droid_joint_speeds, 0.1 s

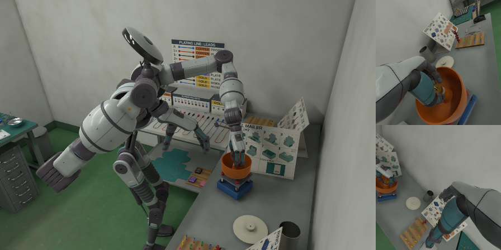R joints 123 111 -63 123 100 -92 14, 347 -580 574, 1 0 -100, 100 0 1, 119, tips 21 -14 152, 30 130 154, 6 130 155. L joints 117 19 -116 110 71 -32 34, 568 -179 205, -1 -1 -100, -36 93 0, 31, tips 22 -31 153, 33 -83 154, 9 -83 154. Torso joints 524. Base. Camera 460 -1360 1127, -11 86 -51, 99 11 -3

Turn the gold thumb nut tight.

[0.01, 0.02, 0.00, -0.01, 0.01, 0.00, -0.03, 0.00, 0.000, 0.000, 0.000, 0.000, 0.000, 0.000, 0.000, 0.000, 0.000, -0.37, 0.02, 0.42, 0.25, -1.02, -1.07, 1.60, 0.70, 0.000, 0.000, 0.000, 0.000, 0.000, 0.000, 0.000, 0.000, 0.000, -0.001, 0.000, 0.000, 0.00]
